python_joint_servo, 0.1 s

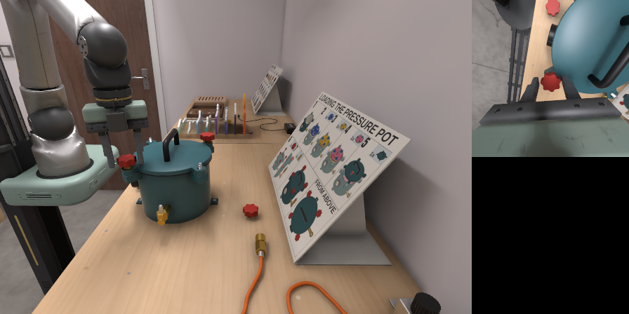R joints 40 9 3 111 -1 60 31, 379 -261 166, 0 0 -100, 93 38 0, 47. Torso joints 480. Base. Camera 619 -741 396, 0 91 -42, 100 1 1
arm.servo_j([0.699, 0.163, 0.048, 1.939, -0.011, 1.040, 0.536])
arm.gripper.move(0.047)
torso.move(0.480)
base.move(0.000, 0.000, 0.000)

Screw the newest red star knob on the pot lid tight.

arm.servo_j([0.734, 0.163, 0.087, 1.940, -0.018, 1.039, 0.070])
